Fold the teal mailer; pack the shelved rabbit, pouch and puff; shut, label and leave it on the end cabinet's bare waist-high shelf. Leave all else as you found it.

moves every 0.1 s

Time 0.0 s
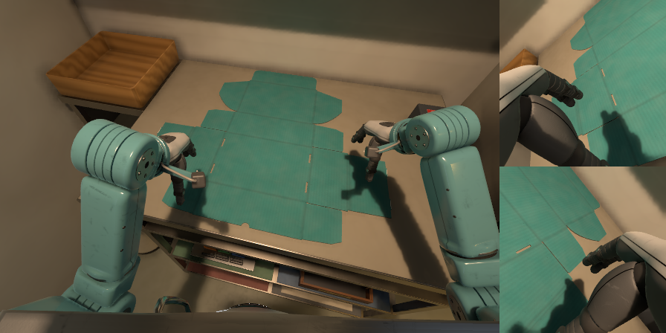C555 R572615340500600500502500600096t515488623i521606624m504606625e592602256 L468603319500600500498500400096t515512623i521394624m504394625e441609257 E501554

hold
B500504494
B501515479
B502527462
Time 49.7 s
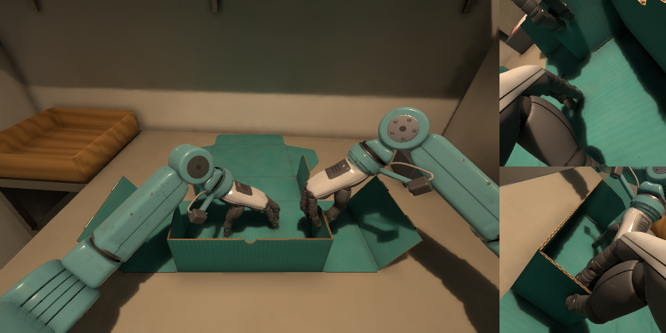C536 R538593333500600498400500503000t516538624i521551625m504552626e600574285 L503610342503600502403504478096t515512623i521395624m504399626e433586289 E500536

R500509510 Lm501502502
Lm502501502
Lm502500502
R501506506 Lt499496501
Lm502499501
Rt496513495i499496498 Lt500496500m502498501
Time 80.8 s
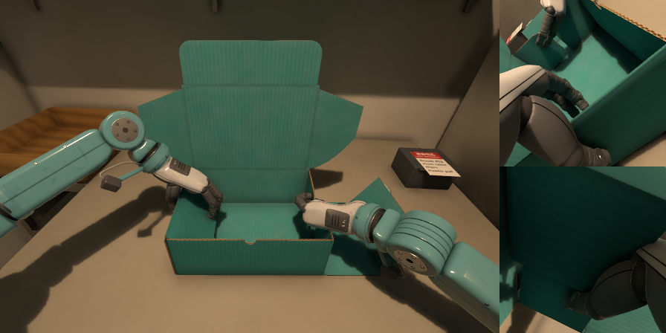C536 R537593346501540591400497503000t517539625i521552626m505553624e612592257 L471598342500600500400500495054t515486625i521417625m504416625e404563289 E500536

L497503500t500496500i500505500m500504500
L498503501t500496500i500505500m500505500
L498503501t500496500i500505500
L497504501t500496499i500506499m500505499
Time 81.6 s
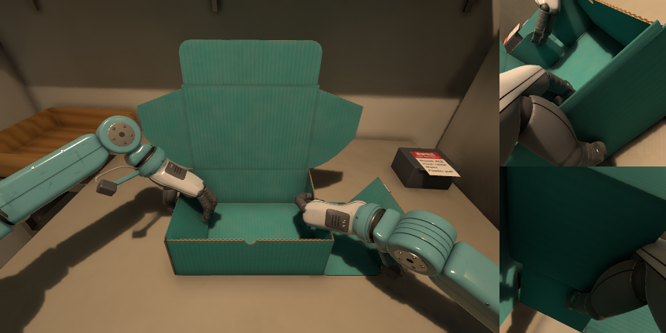C536 R537593346501541591400497503000t517539625i521552626m505553624e612592257 L469600341501600500400501497039t516478624i521424626m504423625e403564288 E500536

L497504501t500498499i500506499m500504499
L496504501500501501500i500505499
L496504501
L495505501t500499500
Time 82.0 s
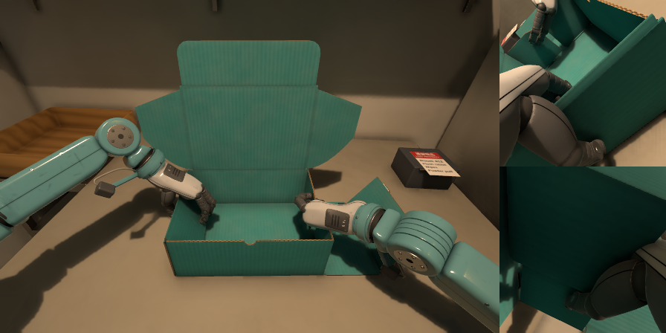C536 R537593346501541591400497503000t517539625i521552626m505553624e611592257 L468601341500600500400500498036t516476623i521424625m504424625e403564288 E500536

L495505501m500503500
L495505501
L496505501t500499500i500505500m500504500
Lt500498500i500506500
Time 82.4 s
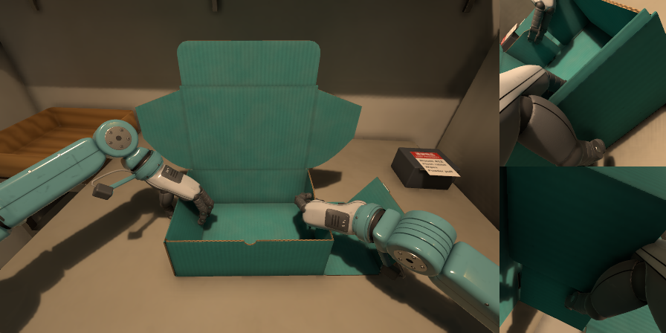C536 R537593347501541591400497503000t517539625i521552626m505553624e611592257 L467602341501600500400501498036t516475623i521425625m504424625e402565287 E500536

Lt500497500
R500501501500500500500 L500501501500500500500t500497500i499507499
Lt500497499m500504499
Lt500493499i499510498m500507499
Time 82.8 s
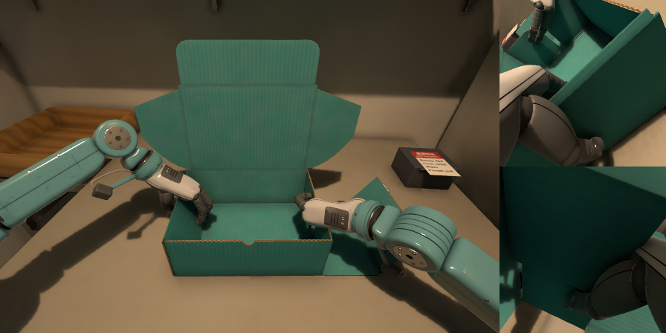C536 R537593346502543590400497504000t516539625i521552626m505553624e611592258 L467602341501600500400501498030t516473623i521428625m504427625e402565287 E500536

Lt500492498
Lt501491498i500509498m500506499
Lt501489497i500509498m500506499
Lt501488497i500510498
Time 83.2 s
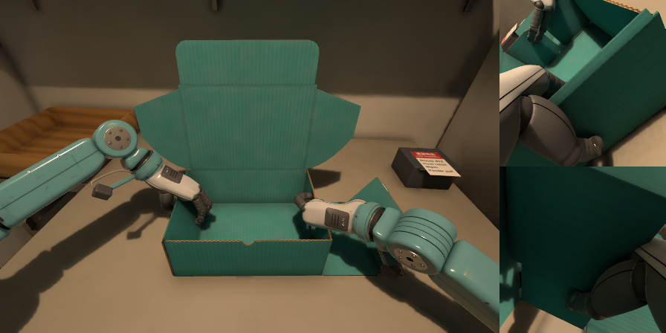C536 R537593346502542591400497503000t517539625i521552626m505553624e611592258 L467602341501600500400501498026t516471623i521430625m504430625e402565287 E500536

Lt501487497i500510498m500506499
R501504500503499500500t501523490i499486493m500495497 L499502500t501486497i500511498
R503508500507498500500t503533484i498479489m500491496 L496505500500501501500t501485495i500512497m500507498
R503510500508498500500t503533483i497479489 L495506499t501484495i499513497m500508498
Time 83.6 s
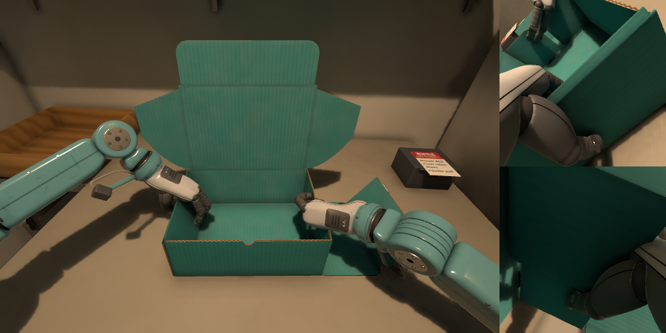C536 R537593346500539592400496502000t518540625i522551625m505553624e612592257 L466602341500600501400500499021t516468623i521432625m504431625e402565287 E500536

R503511500506498499500t502533483m500491496 Lt501485495i499514496m500509497
Ri497479489
Lt502487496i500515496m501508498
R502510500 Lt502485496m501508498
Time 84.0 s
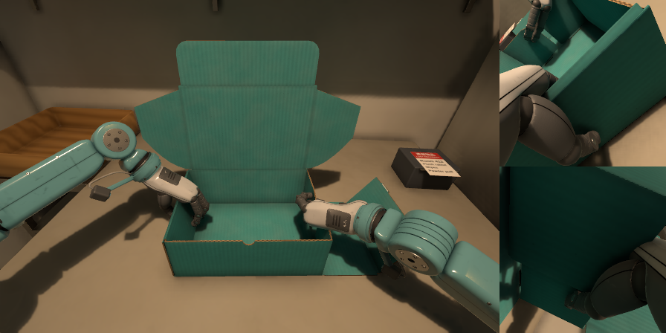C536 R537593347501540592400497502000t517540625i522551625m504553624e612592257 L465603341500600501400500499016t516465622i521434625m504433625e402565287 E500536

Lt502484495i499516495m501509497
Lt502482494i499516495m500509497
Lt502481493i499518494m500510496
hold
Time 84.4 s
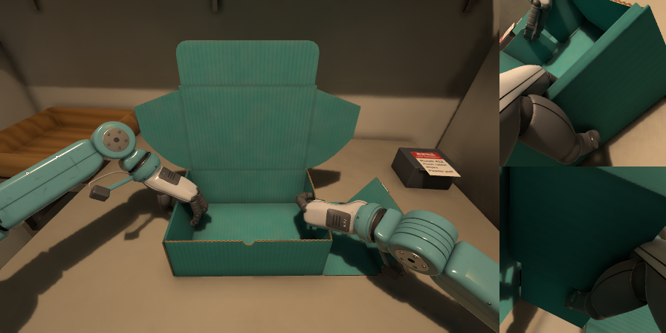C536 R537593346501540592400497502000t517540625i522551625m504553624e612592257 L465603341500600501400500499013t516463622i521436625m504435625e402565287 E500536

Lt502480492i499518493m500510496
hold
Lt503478491i499519493m501510496
hold
